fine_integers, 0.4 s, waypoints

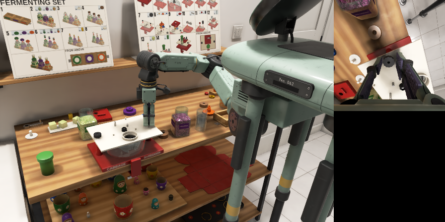R 519 249 119, 0 0 -100, -91 41 0, 35. Base. Camera -340 696 632, 76 -47 -44, -52 -86 3
51946,24871,11908,17024,-26396,-7,3549,0,0,0

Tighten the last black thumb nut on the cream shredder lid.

51997,24875,11875,20958,-23434,83,3551,0,5,2
